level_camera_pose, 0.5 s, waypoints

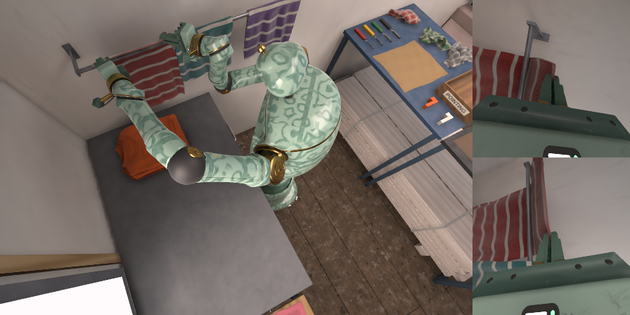R -241 603 678, -92 14 37, -12 -99 6, 3. L -435 606 571, -63 14 76, -9 -99 11, 3. Base. Camera 1996, 1 93 37, 100 -1 0
R440651420408514537488401506003 L391652393437514576491401511003 B500500500

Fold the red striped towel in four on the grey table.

R440651420408513537488401506001 L391652393437514576491401511000 B492507500
